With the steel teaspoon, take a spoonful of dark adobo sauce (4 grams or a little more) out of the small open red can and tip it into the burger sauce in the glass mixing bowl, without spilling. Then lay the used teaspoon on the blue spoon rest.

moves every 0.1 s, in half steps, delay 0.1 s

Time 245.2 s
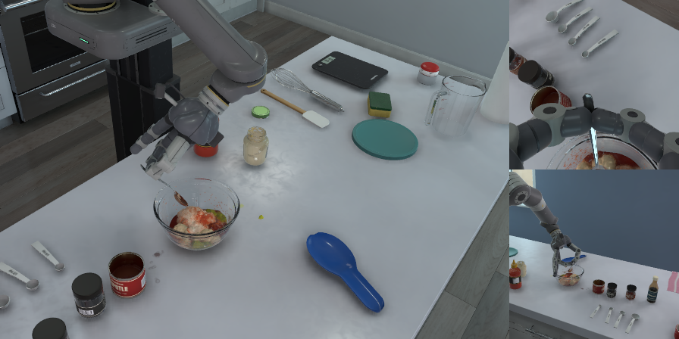C539 R457668448435565461481535592000t500487658i530600673m500506660r470605672e427569513

R498500499
hold
hold
hold
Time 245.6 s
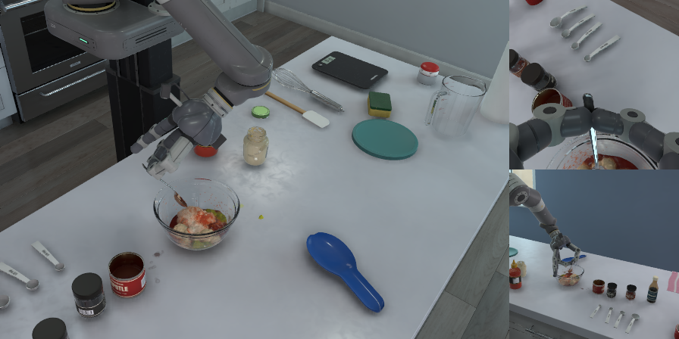C539 R457668447433563461480535591000t500487657i530600673m500506660r470605672e430571514

hold
hold
hold
R470490478503506484500
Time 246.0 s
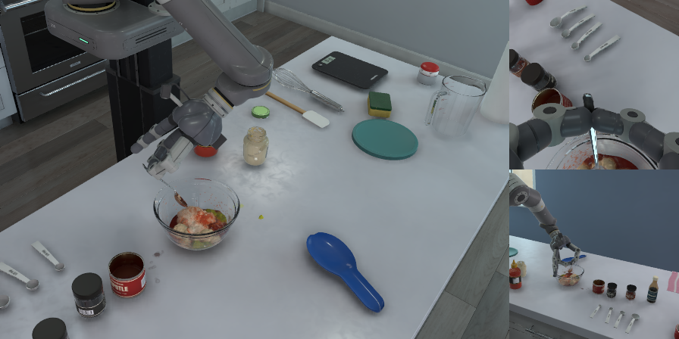C539 R457668447433563461480535591000t500487657i530600673m500506660r470605672e431571514

R441480452506512468500
R419480422509516469500e404492475
R418490404511518481500e437524470
R437502400507516499500e491552470
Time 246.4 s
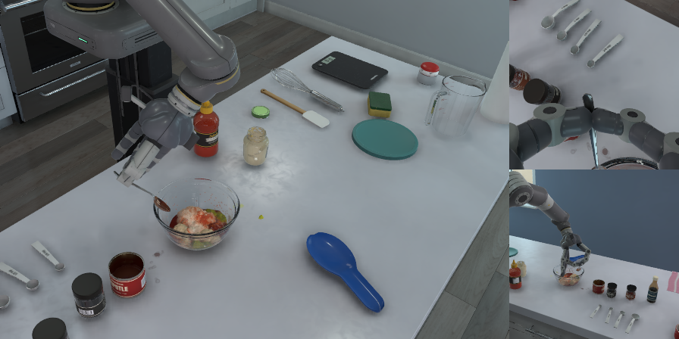C539 R444665435442576471495533594000t500487657i530600673m500506660r470605672e416568510

R450510406505510513500
R466518419503504523500
R479524434498500530500
R493520457495498526500
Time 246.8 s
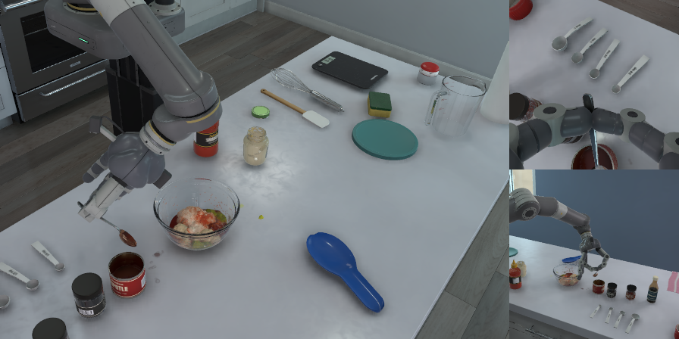C539 R434668416432571479499528596000t500487657i530600673m500506660r470605672e421583504

R501508483496498514500
R499498497
hold
hold
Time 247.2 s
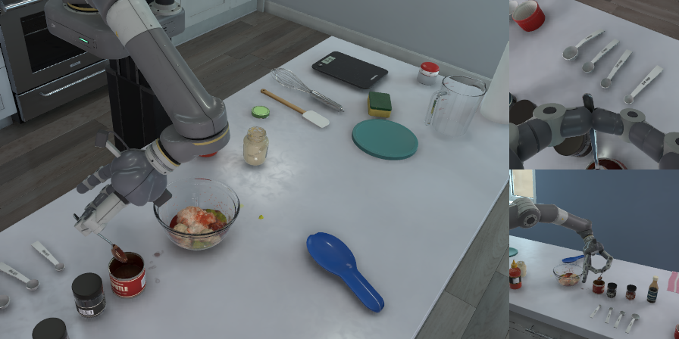C539 R433670412427564477496529595000t500487657i530600673m500506660r470605672e429593503

R506518501498494505500
R513542501494486515500
R515560500494486519500
R515562500497492516500
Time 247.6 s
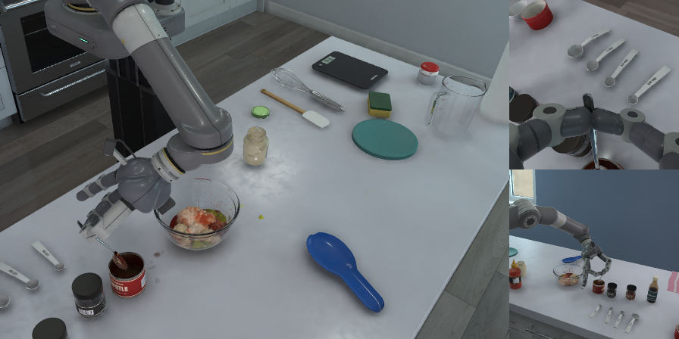C539 R435676412424558471488531594000t500487657i530600673m500506660r470605672e431595504

R509544500
R502520501e499520497
R493516501504510476500
R482534501512526439500
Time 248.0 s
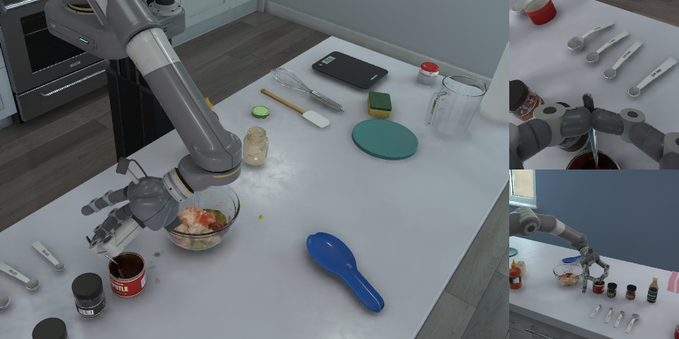C539 R436684412422555470486531594000t500487657i530600673m500506660r470605672e436604504

R472526499513526427500
R467504501509514432500e367422485
R467486505503506438500
R466482507503504440500
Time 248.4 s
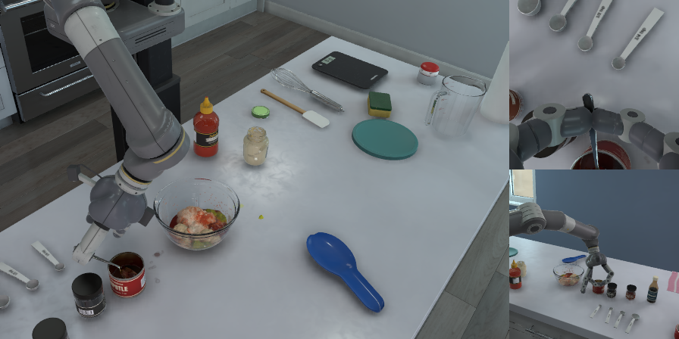C539 R431689412454588484514524596000t500487658i530600673m500506660r470605672e414595499

R466492502502502437500
R471510502500500432500e351478519
R481524504498500427500e361492528
R488514501496500441500e395500525
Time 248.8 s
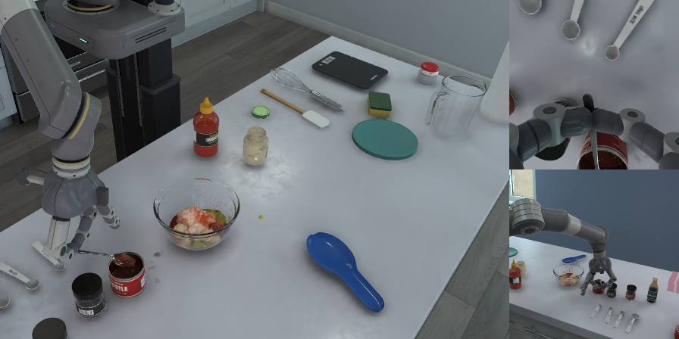C539 R426690413498599485525515596000t500487658i530600673m500506660r470605672e383586501

R492492499498500471500
R500482500500500491500
R504490502
hold
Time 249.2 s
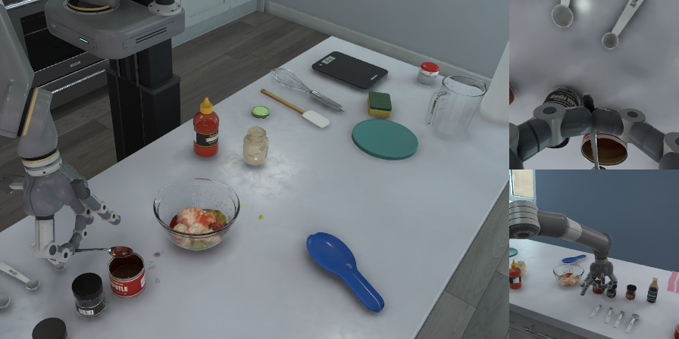C539 R426689413517597483527512595000t500487657i530600673m500506660r470605672e369585505

hold
hold
hold
hold
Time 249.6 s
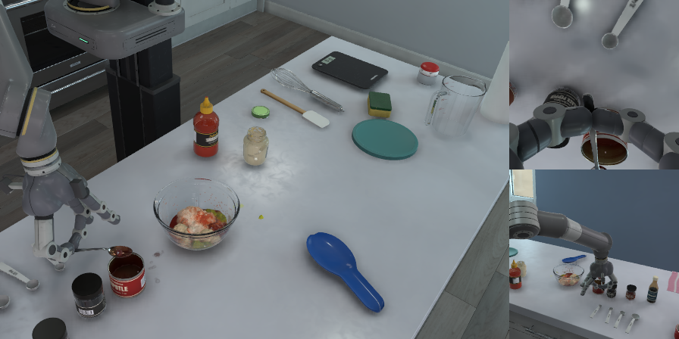C539 R425689413518597483528511595000t500487657i530600673m500506660r470605672e369585505

hold
R500512500
R500532500
R500520500
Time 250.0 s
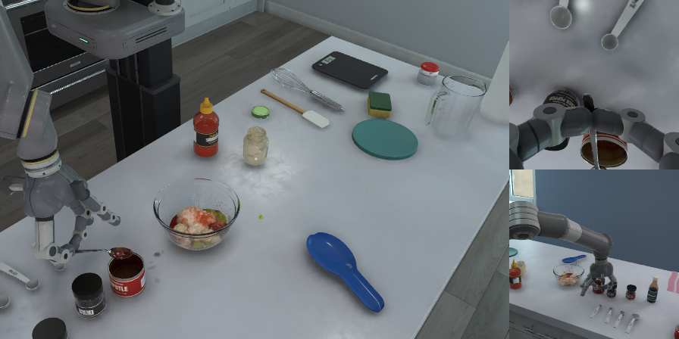C539 R425691413518597483527511595000t500487657i530600673m500506660r470605672e369586505

R500482500
R499466502
hold
R500498500
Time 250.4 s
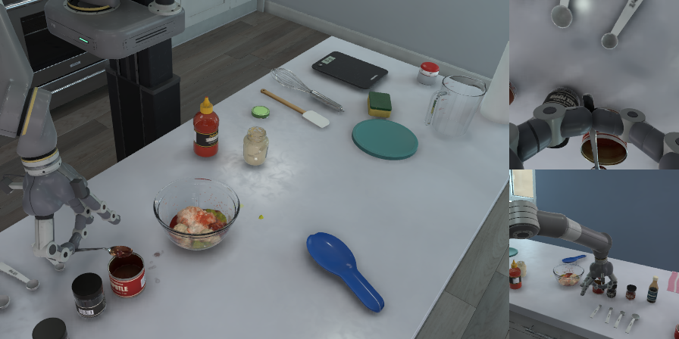C539 R425689413518597483528512595000t500487657i530600673m500506660r470605672e369585505

hold
hold
hold
hold
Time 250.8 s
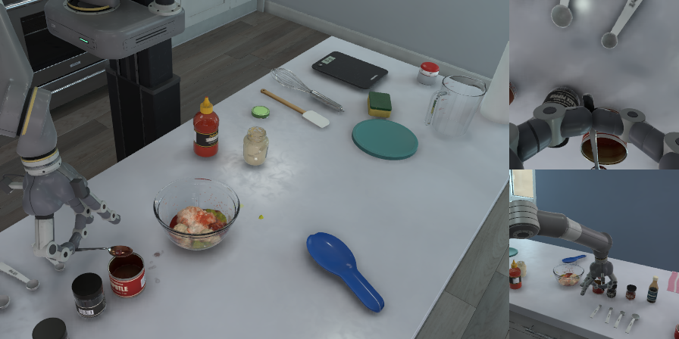C539 R425689413518597483528511595000t500487657i530600673m500506660r470605672e369585505

hold
R513492521504500500500
R527482543508498501500
R544466563508496506500
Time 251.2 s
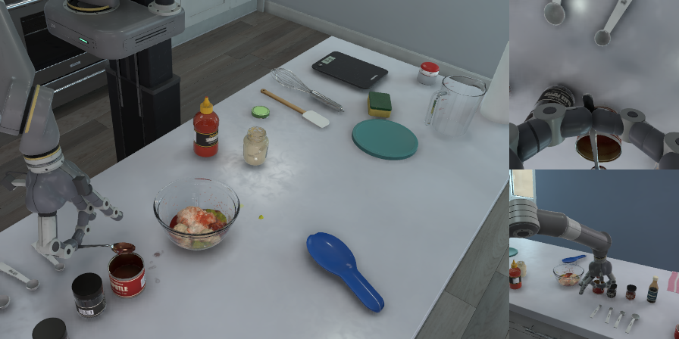C539 R427688416518597486527509596000t500487657i530600673m500506660r470605672e369584505

R555458579508494508500
R561466589501492512500e524438524
R561478589496490518500
R557476578492490534500
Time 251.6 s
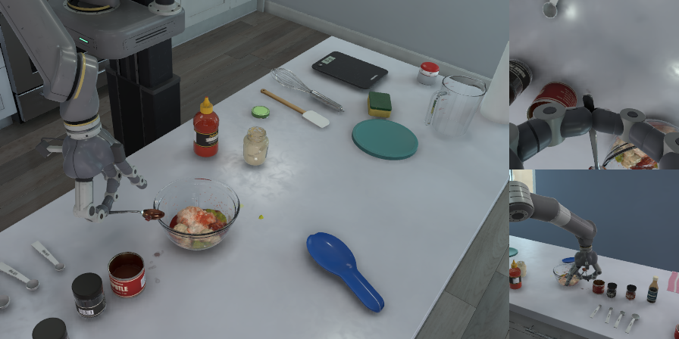C539 R439681434511599488522509597000t500487657i530600673m500506660r470605672e374572510

R550468564487492549500e616440521
R544464544484492561500e621472508
R532466521483492567500e623508494
R534470508484490571500e631532486
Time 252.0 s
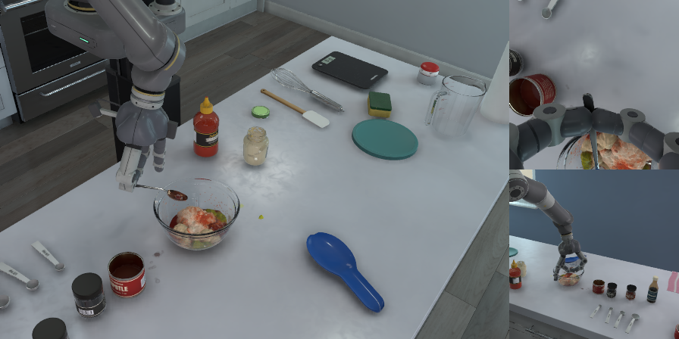C539 R449674446475594477508525596000t500487658i530600673m500506660r470605672e395560514

R540476509484490570500e638548489
R543482511486490562500e633546502
R535488509489492550500e615538512
R520492504493494530500
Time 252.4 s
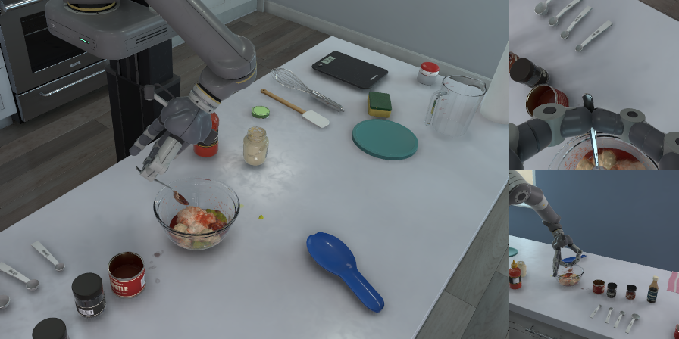C539 R456669447439571465486534593000t500487658i530600673m500506660r470605672e421568512

hold
R498500499
hold
hold
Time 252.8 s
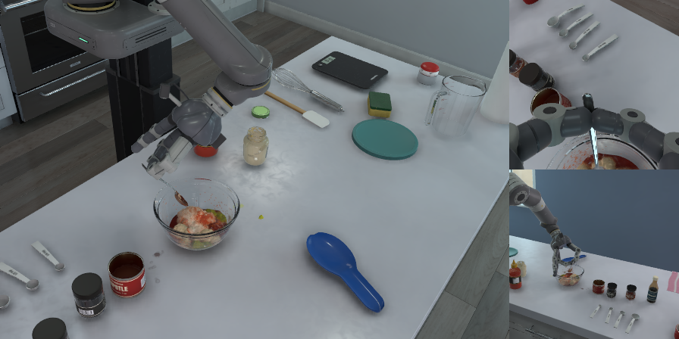C539 R457668447433564463481534592000t500487657i530600673m500506660r470605672e431570514

hold
hold
hold
hold
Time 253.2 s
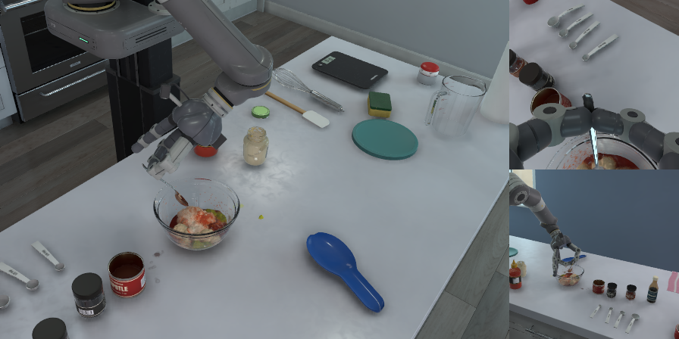C539 R457668447433564463481534592000t500487658i530600673m500506660r470605672e431570514

R470490478501506483500
R440482453506512468500
R418480424509516469500
R418488404509518480500e436524472
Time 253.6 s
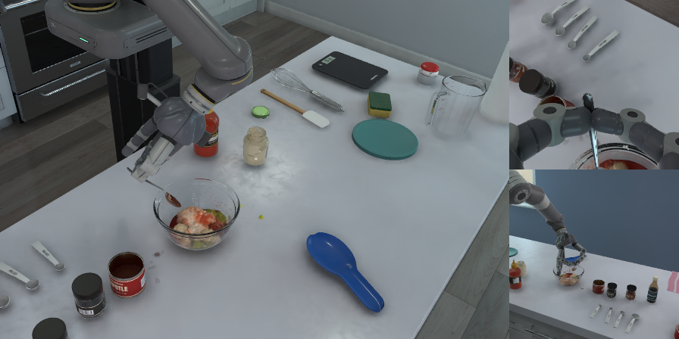C539 R449666441441574468492534594000t500487658i530600673m500506660r470605672e421567512

R435502399507514499500e486554468
R448512405505510513500e534574469
R464516418500506524500e563586476
R479524434497500531500
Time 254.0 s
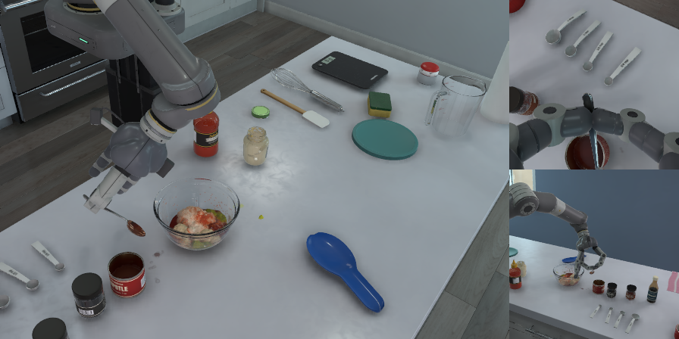C539 R435667420437575479502528596000t500487658i530600673m500506660r470605672e417578506

R492520459497496527500
R500508485
hold
hold
